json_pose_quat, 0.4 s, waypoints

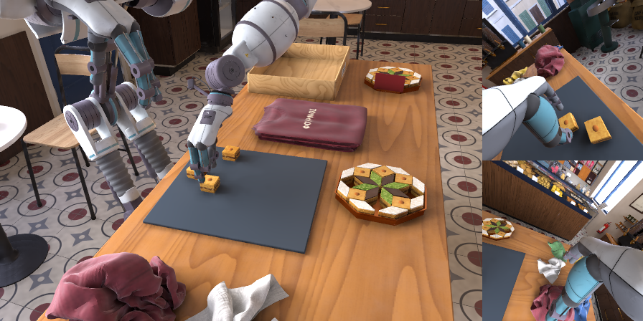R 573 -391 406, 0 0 -100, 100 0 0, 119, tips 21 -14 152, 30 130 154, 6 130 155. L 501 -142 69, 1 -1 -100, -30 95 -1, 30, tips 21 -23 153, 22 -93 155, 9 -54 93. Base. Camera 1122 -764 652, -53 65 -54, 79 61 -5
{"right": {"position": [0.573, -0.391, 0.406], "rotation": [0.000, 0.707, 0.707, 0.000], "gripper": 0.119, "thumb": [0.021, -0.014, 0.152], "index": [0.030, 0.130, 0.154], "middle": [0.006, 0.130, 0.155]}, "left": {"position": [0.501, -0.142, 0.069], "rotation": [0.005, -0.153, 0.988, -0.005], "gripper": 0.030, "thumb": [0.021, -0.023, 0.153], "index": [0.022, -0.093, 0.155], "middle": [0.009, -0.054, 0.093]}, "base": [0.000, 0.000, 0.000]}

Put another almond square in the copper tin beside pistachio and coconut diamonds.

{"left": {"position": [0.506, -0.142, 0.046], "rotation": [0.005, -0.154, 0.988, -0.005], "thumb": [0.021, -0.024, 0.153], "index": [0.021, -0.091, 0.155]}}
